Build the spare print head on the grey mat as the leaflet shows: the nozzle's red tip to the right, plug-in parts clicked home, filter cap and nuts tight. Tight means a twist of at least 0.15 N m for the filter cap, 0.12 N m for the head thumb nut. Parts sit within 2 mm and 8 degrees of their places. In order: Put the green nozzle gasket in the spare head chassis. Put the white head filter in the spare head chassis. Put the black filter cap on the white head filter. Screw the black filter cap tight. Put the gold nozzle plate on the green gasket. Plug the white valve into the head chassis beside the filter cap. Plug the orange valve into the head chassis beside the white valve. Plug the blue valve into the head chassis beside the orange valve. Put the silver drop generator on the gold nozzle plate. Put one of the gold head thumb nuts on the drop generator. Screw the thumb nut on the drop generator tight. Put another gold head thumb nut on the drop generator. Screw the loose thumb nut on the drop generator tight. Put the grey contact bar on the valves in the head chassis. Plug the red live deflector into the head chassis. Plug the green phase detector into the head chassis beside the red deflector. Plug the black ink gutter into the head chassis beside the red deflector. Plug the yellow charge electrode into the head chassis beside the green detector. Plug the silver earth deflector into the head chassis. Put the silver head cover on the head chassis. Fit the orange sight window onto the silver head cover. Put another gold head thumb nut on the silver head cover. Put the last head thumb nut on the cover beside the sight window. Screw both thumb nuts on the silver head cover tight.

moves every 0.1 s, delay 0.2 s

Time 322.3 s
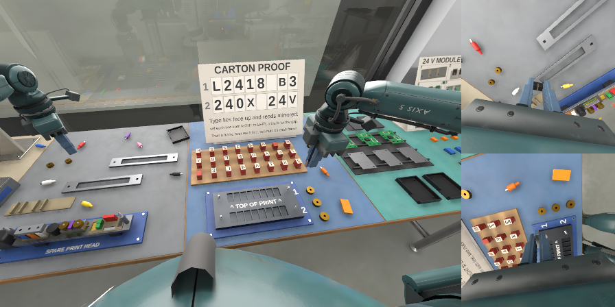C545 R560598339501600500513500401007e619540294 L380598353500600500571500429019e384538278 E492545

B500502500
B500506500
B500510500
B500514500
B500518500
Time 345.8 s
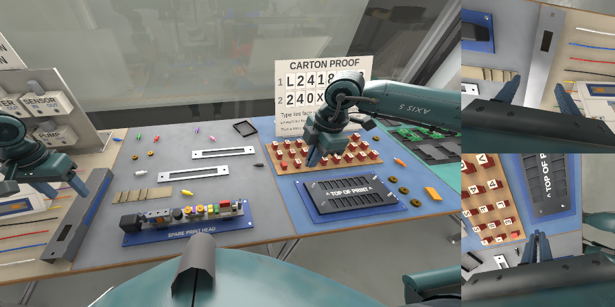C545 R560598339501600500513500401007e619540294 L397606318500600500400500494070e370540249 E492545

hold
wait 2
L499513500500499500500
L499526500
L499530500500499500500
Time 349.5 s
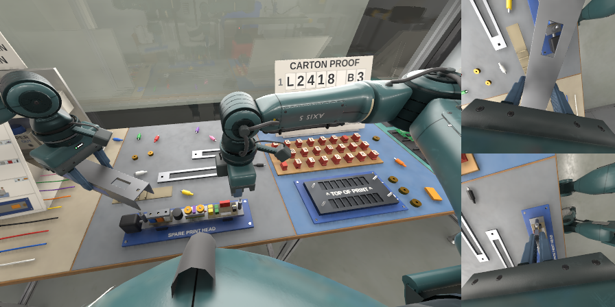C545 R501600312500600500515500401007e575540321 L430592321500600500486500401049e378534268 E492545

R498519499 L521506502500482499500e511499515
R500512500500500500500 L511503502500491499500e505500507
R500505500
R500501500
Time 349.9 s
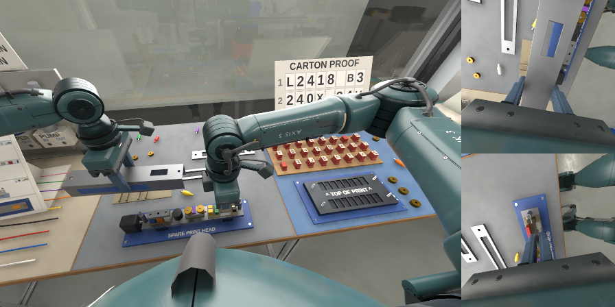C545 R499607311500600500515500401007e573545321 L440595322500600500514500401049e382533275 E492545

hold
hold
hold
hold
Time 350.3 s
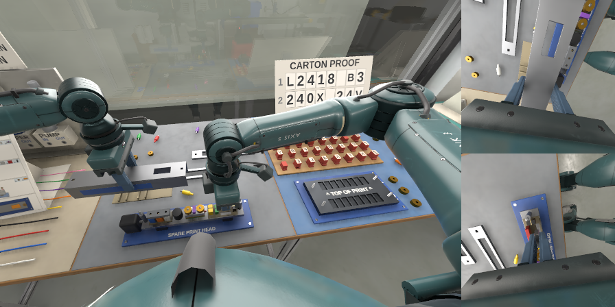C545 R499608311500600500515500401007e573545321 L440595323500600500515500401049e382534275 E492545

R500506500500501500500
R500512499
R500513499
R500511499
R500507500
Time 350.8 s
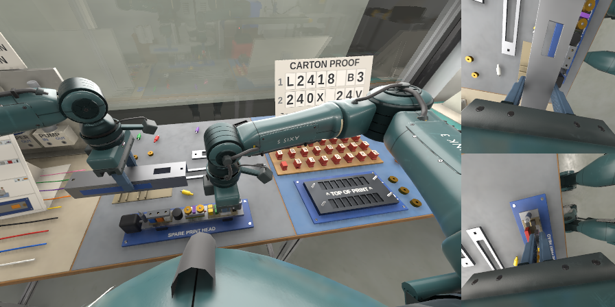C545 R499612311500600500514500401007e573547321 L440595323500600500515500401049e382534275 E492545

R500504500
hold
hold
hold
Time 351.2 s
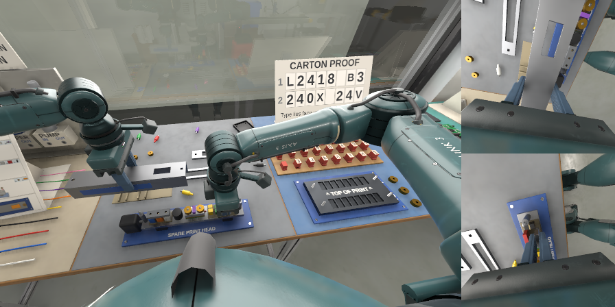C545 R499614311500600500514500401007e572548321 L440595323500600500515500401049e382534275 E492545

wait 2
R500501500
R500503500499501500500
R501504500
R501503500
R500504500
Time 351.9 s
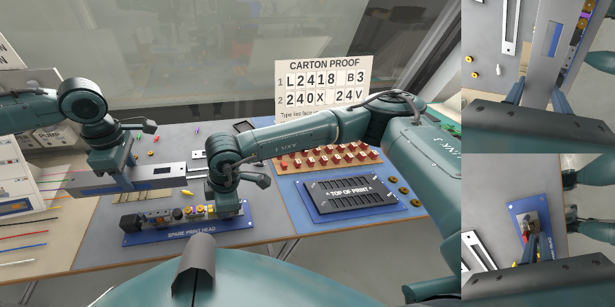C545 R499615311500600499513499401007e573549321 L440595323500600500515500401049e382534275 E492545

R500505500
R500508500
R500510500 L500500500
R500513500500500500500
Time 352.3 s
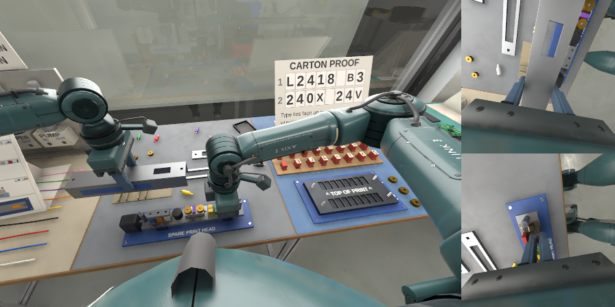C545 R499616311500600500513500401007e573550321 L440595323500600500515500401049e382534275 E492545

R500514500
R500515500
R500513500
R500508500
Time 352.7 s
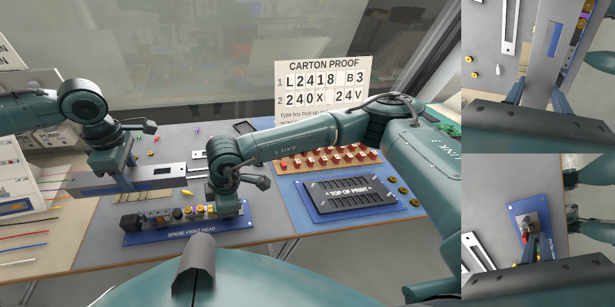C545 R499616312500600500513500401007e572550322 L440595323500600500515500401049e382534275 E492545

R500503500
R500500500
R500497500
R500496500
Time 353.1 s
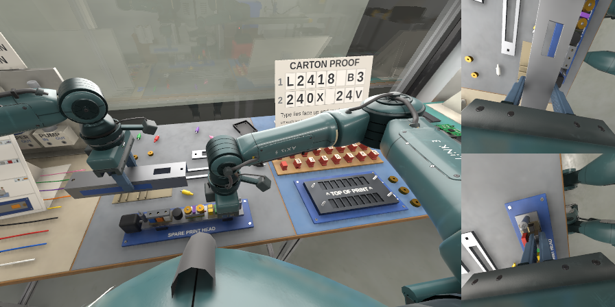C545 R499616311500600500513500401007e573550321 L440595322500600500515500401049e382534275 E492545

hold
hold
R500500500500500500500
hold
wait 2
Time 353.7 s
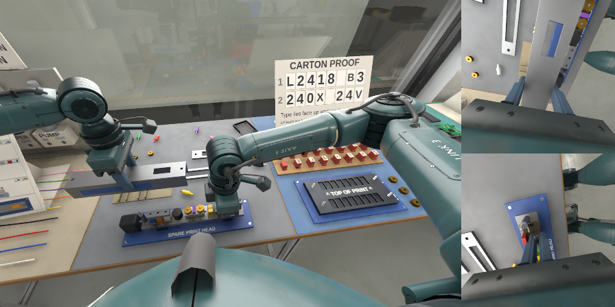C545 R499616311500600500513500401007e573550321 L440595323500600500515500401049e382534275 E492545

R500500500500500500510
R500500500500500500507
hold
hold
R501494499
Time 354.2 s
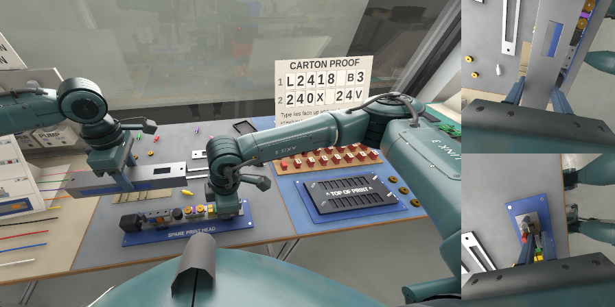C545 R499616311500600500513500401014e573550321 L440595323500600500515500401049e382534275 E492545

R500477500
R503464501500503499500
R511460501500510499500
R525466503500516500503
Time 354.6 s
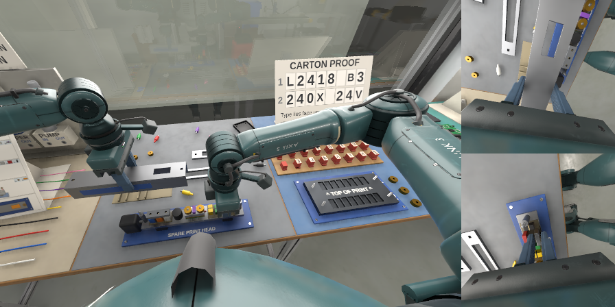C545 R499609311500600500513500401014e574545321 L440595322500600500515500401049e382534275 E492545

R546480506499519500500
R562492508499520500503
R567495508500521500500
R566495507500520499500
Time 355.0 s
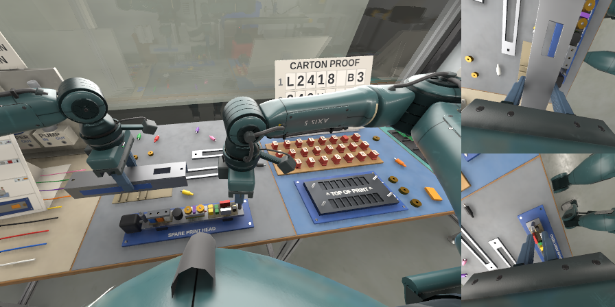C545 R515597313500600500488499401020e594540314 L440595323501600500515500401049e382534275 E492545

R567496508500520499500e557495451
R568496508500520499504
R568495508500521499500
R567496508500521499503
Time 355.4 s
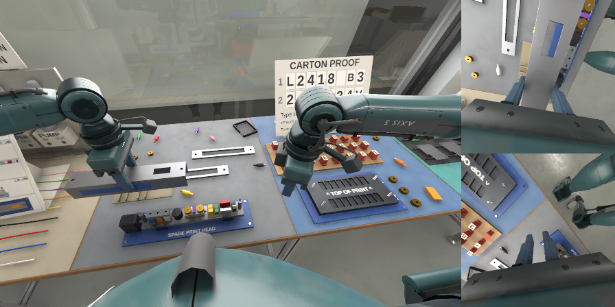C545 R545595316500600500457500410023e620539293 L440594322501600500515500401049e382534275 E492545

R568498509499520499500
R567500509499520499500
R568504508500520499500
R567508508501520499504
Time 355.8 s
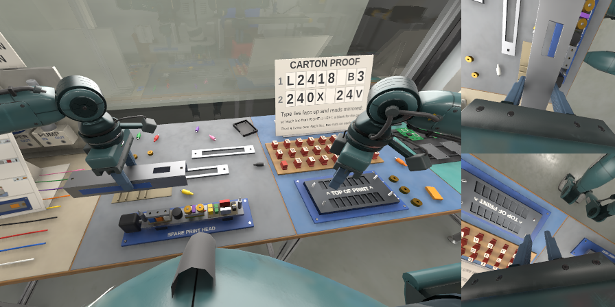C545 R575593320500600499431499428027e632540269 L440594323500600500515500401049e382533275 E492545

R567511508500521499500
R566513508500520499503
R566514508500520499500
R567514509500520499500
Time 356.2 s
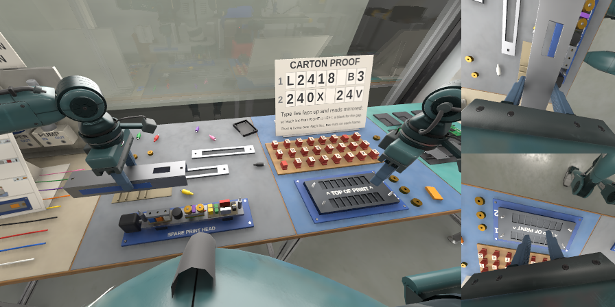C545 R608597323500600499410499456034e635541254 L440594323500600500515500401049e382533275 E492545

R566515509500520499500
R566515508501521499505
R566514508501520499500
R563514508500519499500
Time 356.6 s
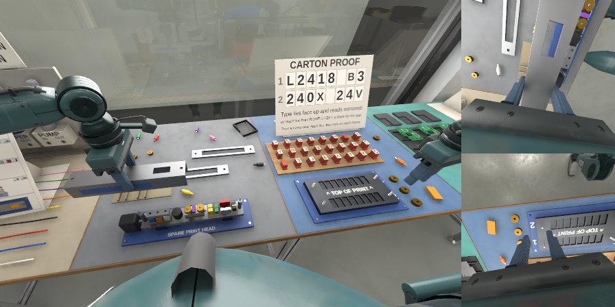C545 R634603326500600499402499483038e635540253 L440594322500600500515500401049e382533275 E492545

R555516508500518499500
R541517506500514499500
R522517504
R507516503
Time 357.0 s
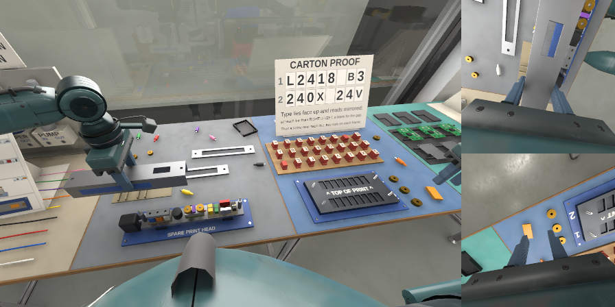C545 R662610329499600499401499514039e634542262 L440594322500600500515500401049e382533275 E492545

R501511502
R500505501501500499500
hold
hold
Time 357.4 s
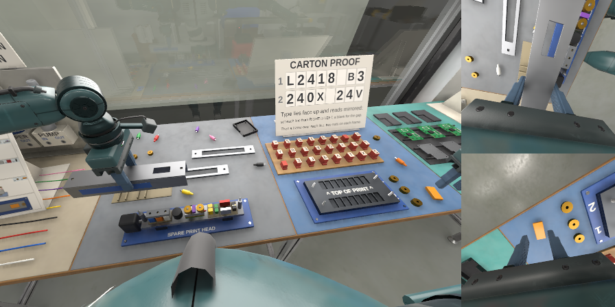C545 R664615330500600500401500514039e634543264 L440594322500600500515500401049e382533275 E492545

hold
hold
hold
R499512503
R499524505
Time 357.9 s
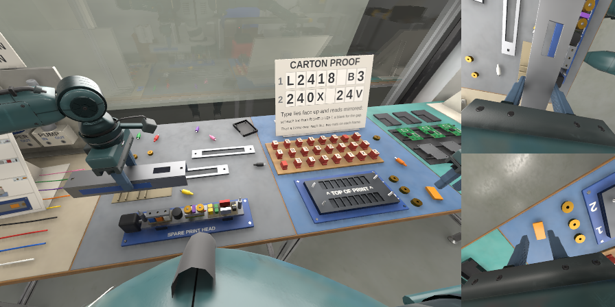C545 R664615330500600500401500515039e634543264 L440594323500600500515500401049e382533275 E492545

R499526503
R499520501
R500511500
hold
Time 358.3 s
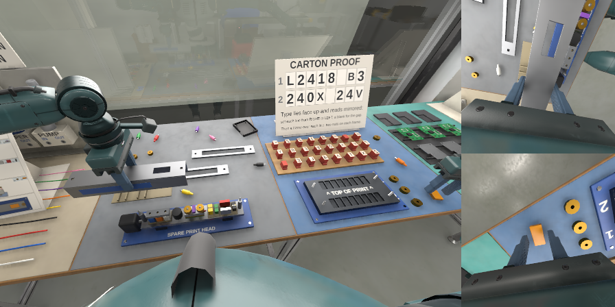C545 R663625331500600500401500515039e632545268 L440594322500600500515500401049e382533275 E492545

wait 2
R500500500
R500502501500500501500
R500504500
R500504500
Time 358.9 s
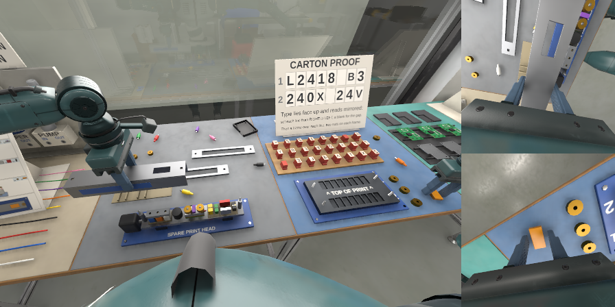C545 R663626331500600500401500515039e632546269 L440594323500600500515500401049e382533275 E492545

R500504500
R500500500
hold
hold
